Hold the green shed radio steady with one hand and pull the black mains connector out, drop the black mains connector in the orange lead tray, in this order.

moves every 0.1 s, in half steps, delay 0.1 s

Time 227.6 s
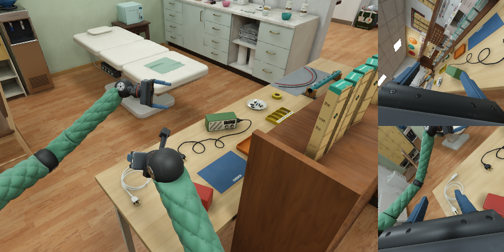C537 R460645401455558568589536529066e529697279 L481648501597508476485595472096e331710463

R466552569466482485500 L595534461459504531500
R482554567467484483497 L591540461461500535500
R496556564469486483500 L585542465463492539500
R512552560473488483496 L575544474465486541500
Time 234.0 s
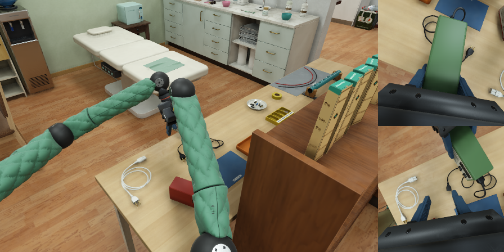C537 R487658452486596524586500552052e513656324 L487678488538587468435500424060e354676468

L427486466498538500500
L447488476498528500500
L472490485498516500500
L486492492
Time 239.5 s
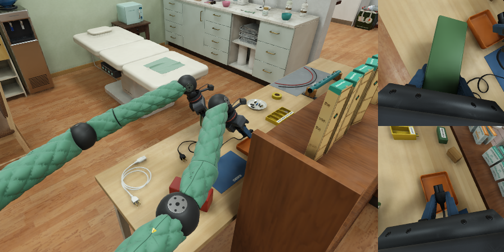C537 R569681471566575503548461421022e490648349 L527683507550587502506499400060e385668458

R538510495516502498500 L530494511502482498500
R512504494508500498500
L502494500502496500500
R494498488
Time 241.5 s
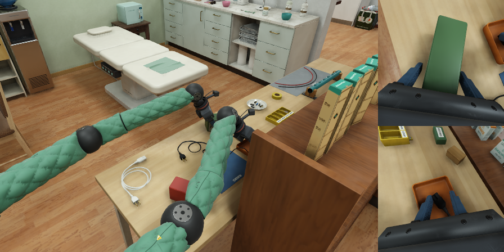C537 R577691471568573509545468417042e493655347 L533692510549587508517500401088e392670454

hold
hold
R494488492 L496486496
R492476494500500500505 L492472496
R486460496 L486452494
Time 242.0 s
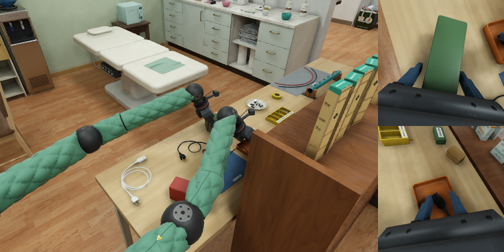C537 R577690471568573509545468417042e493655346 L533692509549587508517500401088e392669454

R478446501500500500513 L480434493
R470434503 L476414493
R464428505500500502507 L474408493
R466434503 L476414491e508462496
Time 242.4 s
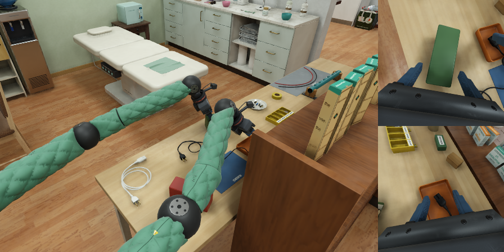C537 R573681473568573509545468417056e490649348 L529680509549587508517500402088e389665456

R470446503500500500503 L480426493
R478464497 L484446494
R484476494 L490464494
L496484496
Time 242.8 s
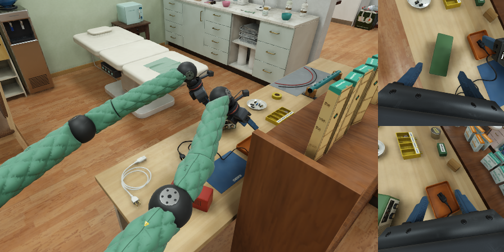C537 R568670475567573508545468417066e485644352 L525665508550586508517500401088e387658457

R494494492
hold
L498496496
hold
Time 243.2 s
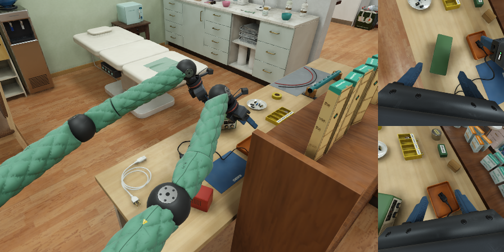C537 R567669476567573508545468417066e484643352 L525663508549587508517500401088e387657457

hold
hold
R496498486 L500494494
hold
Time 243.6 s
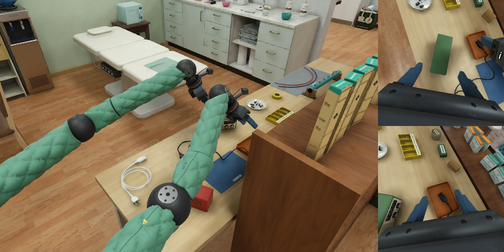C537 R568669476567573508545468417066e484643352 L524663508549587508517500401088e387657457

R496496486
hold
hold
hold
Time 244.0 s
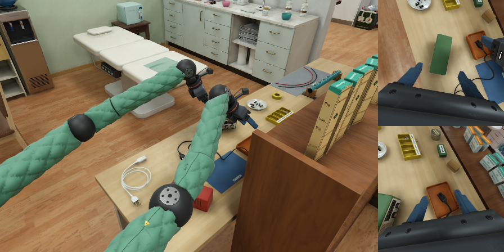C537 R568668475568573508545468417066e486643351 L525663508549587508517500401088e387657457

hold
hold
hold
hold
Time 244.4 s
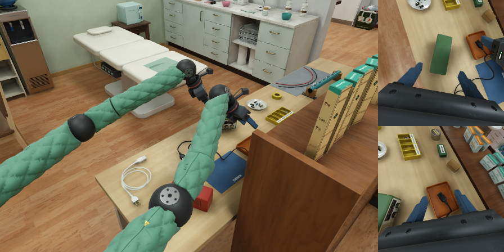C537 R568668475567573508545468417066e485643351 L525663508549587508517500401088e387657457

hold
hold
hold
hold
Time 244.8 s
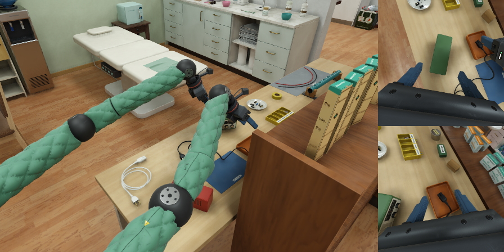C537 R568668475567573508545468417066e486643351 L525663508549587508517500401088e387657457

done
